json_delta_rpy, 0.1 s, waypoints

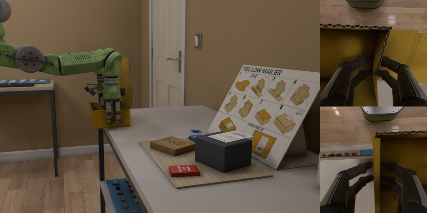R 542 -104 811, 1 -1 -100, 2 100 -1, 13, tips 18 -9 143, 18 21 142, -18 21 142, -18 -7 143. L 547 115 802, 8 0 -100, 0 100 0, 0, tips 20 9 144, 18 -4 139, -18 -6 141, -18 7 141. Base. Camera 350 -1451 1123, 28 94 -18, 96 -28 0

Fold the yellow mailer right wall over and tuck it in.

{"right": {"position": {"x": 0.3, "y": -0.2, "z": -0.1}, "rotation": {"roll": -0.4, "pitch": 0.3, "yaw": -0.2}, "grip": 0.18, "thumb": {"thumb_x": 0.0, "thumb_y": -9.0, "thumb_z": 3.0}, "index": {"index_x": 0.0, "index_y": 3.0, "index_z": 3.0}, "middle": {"middle_x": 0.0, "middle_y": 3.0, "middle_z": 3.0}, "ring": {"ring_x": 0.0, "ring_y": -10.0, "ring_z": 3.0}}, "left": {"position": {"x": -0.7, "y": -0.4, "z": -2.3}, "rotation": {"roll": 0.1, "pitch": 0.9, "yaw": 0.3}, "thumb": {"thumb_x": 0.5, "thumb_y": -15.3, "thumb_z": -7.9}, "index": {"index_x": 0.0, "index_y": 12.4, "index_z": -6.1}, "middle": {"middle_x": 0.0, "middle_y": 17.0, "middle_z": -9.0}, "ring": {"ring_x": 0.0, "ring_y": -17.1, "ring_z": -9.0}}, "base": {"forward": 0.0, "left": -0.1, "turn_left": 0.0}}
